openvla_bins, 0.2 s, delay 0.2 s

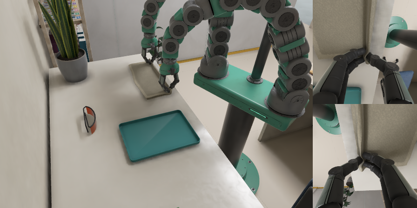R -39 -249 1354, -1 77 63, -94 21 -27, 0, tips 0 -13 145, 12 2 146, -12 2 146. L 59 -76 1146, -1 77 64, 94 -21 26, 0, tips 0 10 145, 12 -6 147, -12 -5 147. Camera 692, 0 -77 -63

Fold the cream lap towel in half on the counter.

128 128 128 128 128 128 52 128 113 132 128 144 131 128 144 131 128 128 128 128 128 128 54 128 145 133 128 111 131 128 111 131
